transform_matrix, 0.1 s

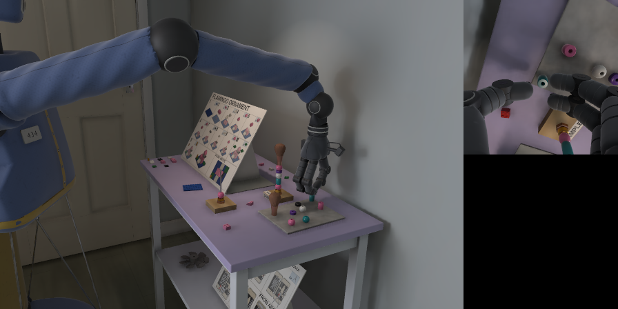R 974 50 39, -1 0 -100, -60 -80 0, 19, tips 0 -21 159, 15 20 160, -15 20 160. Base. Camera 821 -1088 508, -8 95 -30, 100 9 0
matrix: 0.802 -0.597 -0.009 0.974 -0.597 -0.802 0.002 0.050 -0.008 0.004 -1.000 0.039; gripper: 0.019; thumb: 0.000 -0.021 0.159; index: 0.015 0.020 0.160; middle: -0.015 0.020 0.160
base: 0.000 0.000 0.000

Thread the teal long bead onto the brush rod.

matrix: 0.759 -0.651 -0.010 0.974 -0.651 -0.759 0.003 0.050 -0.010 0.004 -1.000 0.023; gripper: 0.016; thumb: 0.000 -0.020 0.159; index: 0.015 0.018 0.160; middle: -0.015 0.018 0.160
